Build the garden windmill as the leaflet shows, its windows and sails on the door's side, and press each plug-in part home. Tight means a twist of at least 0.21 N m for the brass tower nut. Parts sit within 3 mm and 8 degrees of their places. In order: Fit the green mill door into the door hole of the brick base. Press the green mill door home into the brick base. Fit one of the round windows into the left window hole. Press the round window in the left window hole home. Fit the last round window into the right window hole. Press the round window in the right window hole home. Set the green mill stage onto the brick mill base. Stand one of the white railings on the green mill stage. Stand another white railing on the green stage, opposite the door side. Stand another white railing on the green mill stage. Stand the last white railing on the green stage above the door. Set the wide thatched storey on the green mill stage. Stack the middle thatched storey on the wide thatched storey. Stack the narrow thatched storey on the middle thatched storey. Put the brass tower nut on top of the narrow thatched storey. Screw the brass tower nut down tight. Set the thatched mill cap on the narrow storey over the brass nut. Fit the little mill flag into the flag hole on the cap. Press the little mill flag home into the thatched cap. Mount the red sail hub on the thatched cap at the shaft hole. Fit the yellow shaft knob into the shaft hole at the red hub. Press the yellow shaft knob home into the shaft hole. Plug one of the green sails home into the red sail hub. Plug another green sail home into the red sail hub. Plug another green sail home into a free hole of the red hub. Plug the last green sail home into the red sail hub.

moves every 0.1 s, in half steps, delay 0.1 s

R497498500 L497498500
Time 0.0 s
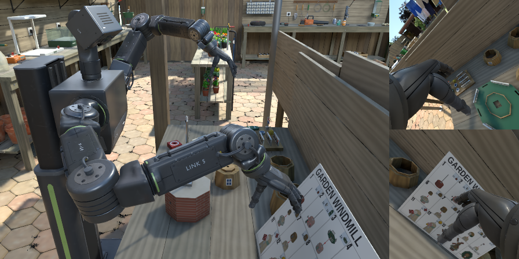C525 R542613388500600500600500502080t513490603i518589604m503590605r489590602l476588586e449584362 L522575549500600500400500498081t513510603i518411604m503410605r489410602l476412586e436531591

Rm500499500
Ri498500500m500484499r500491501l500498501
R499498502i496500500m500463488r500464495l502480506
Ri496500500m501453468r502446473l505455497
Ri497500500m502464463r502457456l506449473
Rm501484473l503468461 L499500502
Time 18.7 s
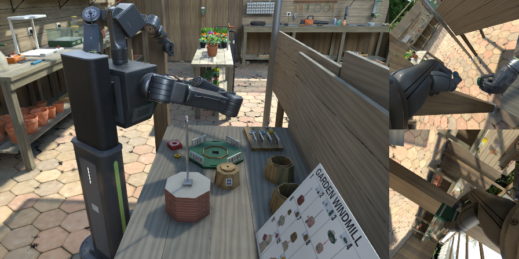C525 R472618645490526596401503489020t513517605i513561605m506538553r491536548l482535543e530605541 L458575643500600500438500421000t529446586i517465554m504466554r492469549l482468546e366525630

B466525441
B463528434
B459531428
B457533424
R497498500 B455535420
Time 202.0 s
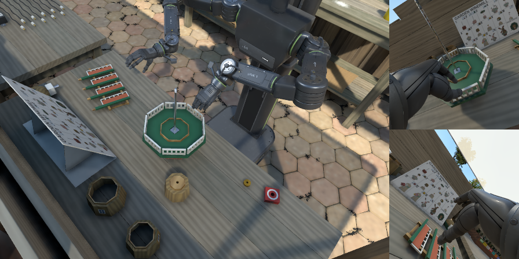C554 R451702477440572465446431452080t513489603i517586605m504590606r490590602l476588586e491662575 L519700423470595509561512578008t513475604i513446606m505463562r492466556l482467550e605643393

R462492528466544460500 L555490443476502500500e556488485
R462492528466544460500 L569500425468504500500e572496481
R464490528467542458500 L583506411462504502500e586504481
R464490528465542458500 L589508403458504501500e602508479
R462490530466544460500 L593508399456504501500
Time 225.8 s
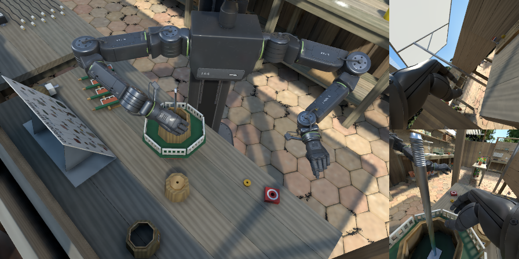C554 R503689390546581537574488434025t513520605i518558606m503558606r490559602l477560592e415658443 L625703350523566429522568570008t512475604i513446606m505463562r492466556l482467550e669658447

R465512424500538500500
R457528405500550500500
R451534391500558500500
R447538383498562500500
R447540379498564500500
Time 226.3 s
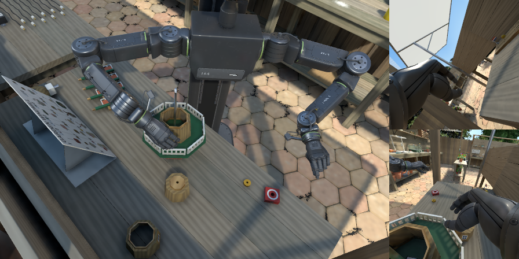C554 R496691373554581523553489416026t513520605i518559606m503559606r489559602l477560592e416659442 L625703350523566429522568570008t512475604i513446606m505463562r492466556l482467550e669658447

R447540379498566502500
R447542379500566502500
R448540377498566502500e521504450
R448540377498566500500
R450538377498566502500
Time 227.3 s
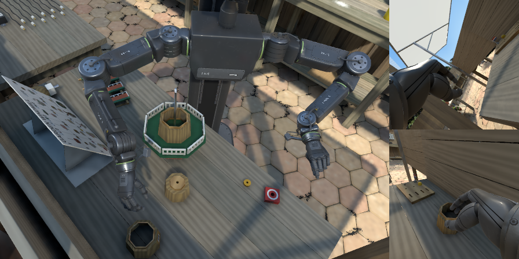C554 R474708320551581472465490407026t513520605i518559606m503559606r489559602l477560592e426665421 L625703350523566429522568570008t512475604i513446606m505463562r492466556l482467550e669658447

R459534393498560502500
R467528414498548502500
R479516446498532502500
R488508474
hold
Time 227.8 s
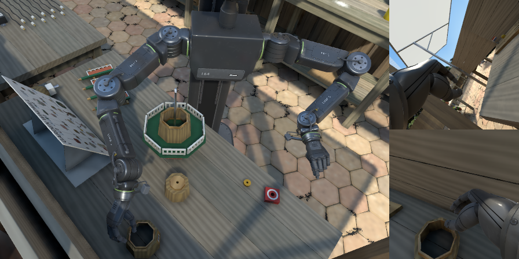C554 R466715298536582455433489427026t513520605i518559606m503559606r489559602l477560592e441671407 L625703350523566429522568570008t512475604i513446606m505463562r492466556l482467550e669658447

hold
hold
hold
R504520496
R508538492
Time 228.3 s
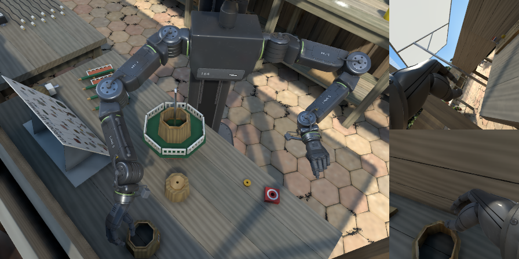C554 R465715297534582453431488429026t513520605i518559606m503559606r489559602l477560592e442671406 L625703350523566429522568570008t512475604i513446606m505463562r492466556l482467550e669658447

R510552490
R510554490
R508548490
R506544492
R506528496
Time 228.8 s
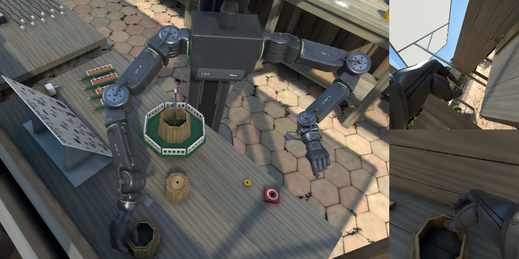C554 R467726294535582454431489429026t513520605i518559606m503559606r489559602l477560592e447676403 L625703350523566429522568570008t512475604i513446606m505463562r492466556l482467550e669658447

R502514500500502500500
hold
R500500502
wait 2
Rt500506500i500493500m500494500r500494500l500496500
hold
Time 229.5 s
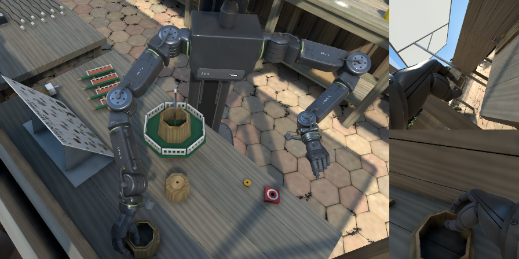C554 R467729294534582453430489429026t513520605i518559606m503559606r489559602l477560592e450678402 L625703350523566429522568570008t512475604i513446606m505463562r492466556l482467550e669658447

Rt500506500i500493500m500494500r500494500l500495500
Rt500506499i500493499m500494499r500494500l500494500
Rt500505500i500493500m500494500r500494500l500494500
Rt500505500i500494500m500494500r500494500l500494499
Rt500501500i500498500m500499500r500493500l500493499
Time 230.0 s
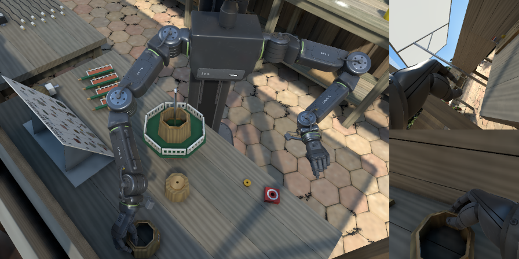C554 R467729294534582453430489429009t513528605i518549606m503550605r489550603l477552592e450678402 L625703350523566429522568570008t512475604i513446606m505463562r492466556l482467550e669658447

Rt501516494i499492496m501497498r501497499
Rt504530485i499485493m501494496r501495498
Rt505538477i499480490m501491495r501493497
Rt505536478i498480489r501494498
Rt504536479i498478489m500490495l500498500
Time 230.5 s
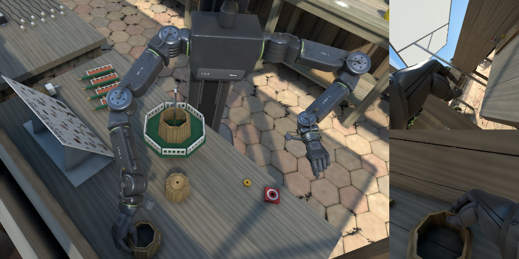C554 R467729294534582453430489429005t514530604i518548606m504548605r489547603l477545591e450678402 L625703350523566429522568570008t512475604i513446606m505463562r492466556l482467550e669658447

Ri499476488m500489495
hold
hold
R500468504
R500438506e480466502
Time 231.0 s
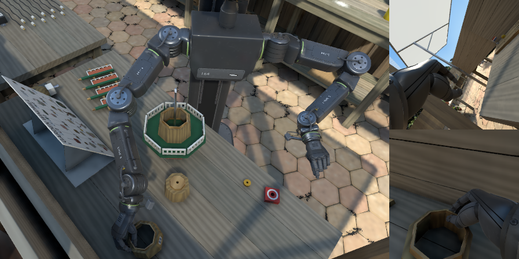C554 R467728294534582453430488429004t514531604i517549606m502547605r490545602l477543591e450678402 L625703350523566429522568570008t512475604i513446606m505463562r492466556l482467550e669658447

R502404514500498498500e464450510
R504388526500494498500e454446519
R506376540500492500500e448444525
R507370548500490500500e446446535
R507366552500490500500e450444535
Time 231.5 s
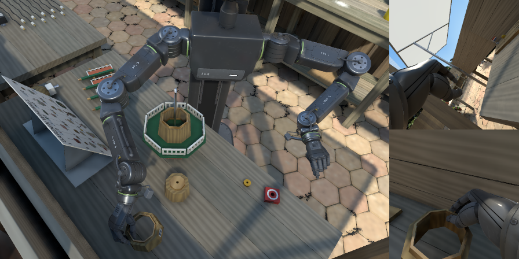C554 R468711297535581454432489428004t514530604i517548606m502547605r490545602l477543591e442669405 L625703350523566429522568570008t512475604i513446606m505463562r492466556l482467550e669658447

R507366554500488500500e456444533
R507364554500488500500t502535479m502491496r500496498
R509364556500488500500
R509364556500488498500
R509366556500488498500
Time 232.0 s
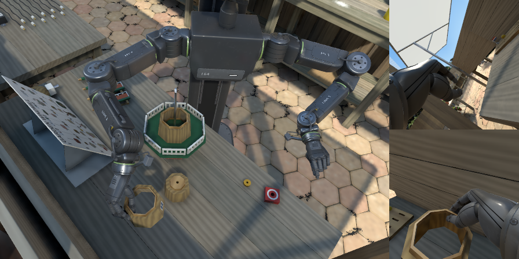C554 R470683308538581456437488423004t514530604i517548606m503547605r489545602l477543591e433658413 L625703350523566429522568570008t512475604i513446606m505463562r492466556l482467550e669658447

R507366554500488500500e484454522
R509364554500488500500e488452520
R509364554500490500500e492450518
R509364554500490500500
R509364554500490500500
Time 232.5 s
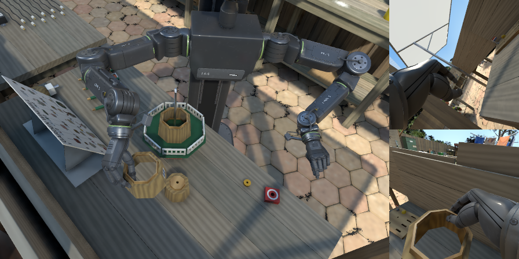C554 R471656319542581459443488419004t514530604i517548606m504547605r489545602l477543591e429648418 L625703350523566429522568570008t512475604i513446606m505463562r492466556l482467550e669658447

R509364554500488500500e504444512
R509366554500488500500e506430518
R509366556500488500500t501535479e510418522
R509366556500488500500e512414530
R509368558500488500500e516412532
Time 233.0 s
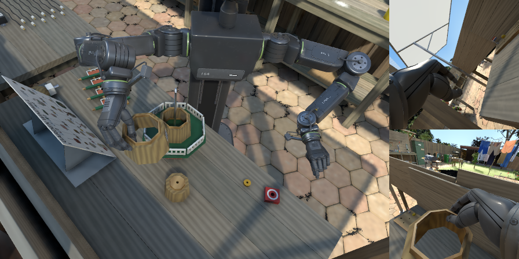C554 R473628329545581462450487414004t514530604i517548606m504547605r489545602l477543591e429636421 L625703350523566429522568570008t512475604i513446606m505463562r492466556l482467550e669658447

R513378562498482498500e516418536
R519390566498476500500e514426540
R527406572498468500500e509438544
R533420578498462500500e507446546
R541436587498452500500e501466542
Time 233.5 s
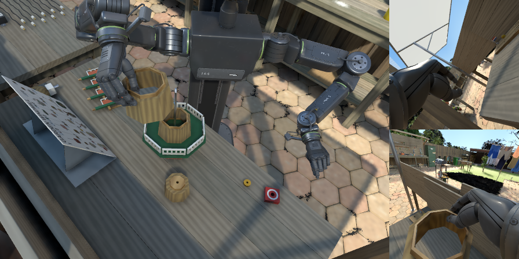C554 R477604342550581468462487408004t514530604i517548606m504547605r489545602l477543591e432619429 L625703350523566429522568570008t512475604i513446606m505463562r492466556l482467550e669658447

R549450593496446500500e496484530
R555466597496438500500e490502516
R561480599496434500500e488512506
R561492597498432500500e488518500
R561498593498432500500e492518494
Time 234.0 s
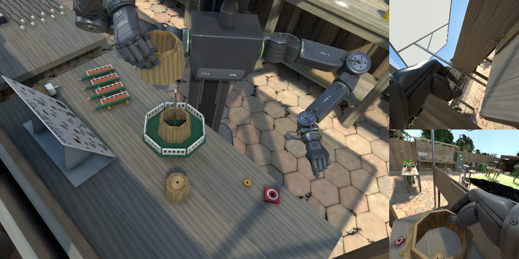C554 R488594362558580487500484401004t514530604i517548606m504547605r489545602l477543591e431615435 L625703350523566429522568570008t512475604i513446606m505463562r492466556l482467550e669658447

R557504579498436500500e496516486
R553512561498440498500t500535479e500516480
R550518539498446498500
R546524519498450500500
R542530501498456500500
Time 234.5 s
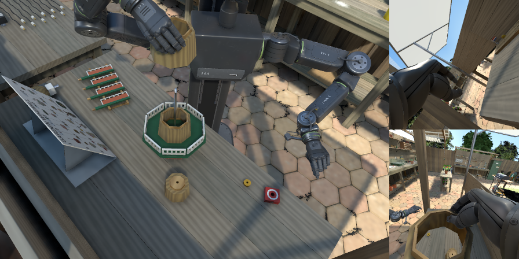C554 R500595378559580511542482411004t513530604i517548606m504547605r489546602l477543591e430618433 L625703350523566429522568570008t512475604i513446606m505463562r492466556l482467550e669658447

R540538482500460500500
R540550460500460500500
R543560441498458500500
R539562430498462500500
R533556434498468500500e547516437
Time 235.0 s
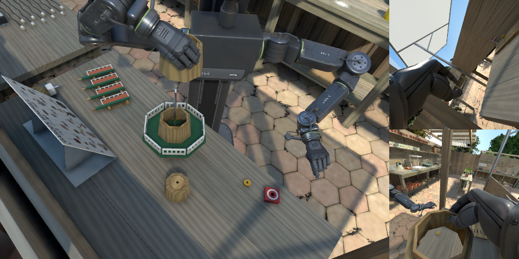C554 R509603373552581528568481429004t513530604i517548606m504547605r489546602l477543591e435622422 L625703350523566429522568570008t512475604i513446606m505463562r492466556l482467550e669658447

R523538456500480500500e534508460
hold
hold
hold
hold
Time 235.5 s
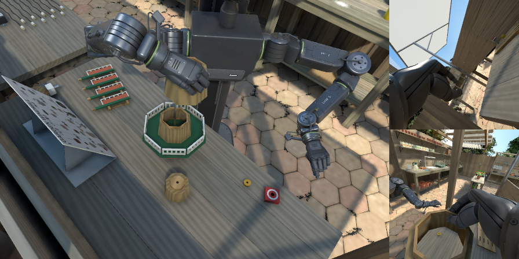C554 R513611364547581535578481440004t513530604i517548606m504547605r489546603l477543591e441624414 L625703350523566429522568570008t512475604i513446606m505463562r492466556l482467550e669658447

hold
B499502497
B498506490
B496513478
B494520466
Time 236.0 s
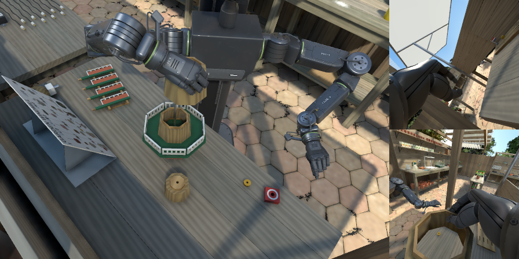C554 R512611365548581535577481439004t513530604i517548606m504547605r489546603l477543591e442623416 L624703350523566429523568570008t512475604i513446606m505463562r492466556l482467550e669658446

B492526455
B490532446
B489537437
B488542430
B488544425
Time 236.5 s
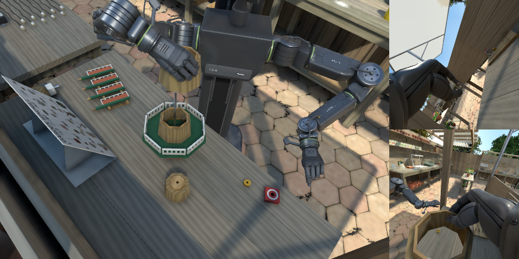C554 R507611376553581526565481426004t513530604i517548606m504547605r489546603l477543591e446623438 L614703342510566426534568565008t512475604i513446606m505463562r492466556l482467550e676658428

B487546422
B487547420
B487548419
B488547421
B488544426
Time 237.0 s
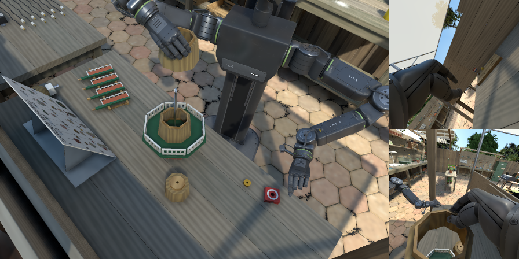C554 R503611395558581509541481411004t513530604i517548606m504547605r489546603l477543591e462624472 L596703332488566426551568553008t512475604i513446606m505463562r492466556l482467550e679658398

B488540432
B489536438
B491532446
B493526456
B494519468
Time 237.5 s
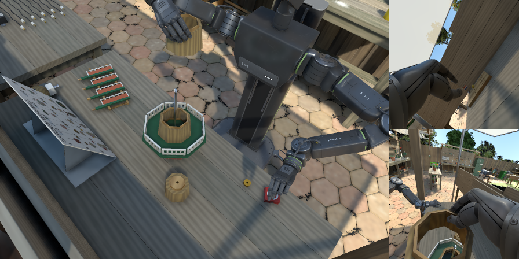C554 R504611412559581495519481404004t513530604i517548606m504547605r489546603l477543591e482624497 L579703328471566431562568539008t512475604i513446606m505463562r492466556l482467550e675658372

Rt501534480i499476487m500491495r501494497 B496512479
hold
hold
hold
hold
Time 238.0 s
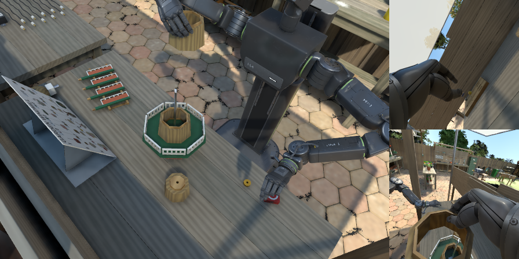C554 R505611417558581491512481403005t513530604i517548606m503547605r489546602l477543591e489624502 L574703328466566433565568534008t512475604i513446606m505463562r492466556l482467550e673658365

hold
R498516484
R490538464
R483564442
R479580426
